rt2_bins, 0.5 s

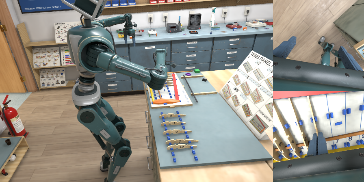R 424 -81 49, 0 0 -100, -18 -98 0, 2. L 332 445 193, 0 1 -100, 40 -92 -1, 110. Base. Camera 60 -1142 637, 16 86 -49, 97 -22 -6

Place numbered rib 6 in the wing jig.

0 128 128 129 128 127 128 223 128 128 128 128 128 128 0 128 128 128
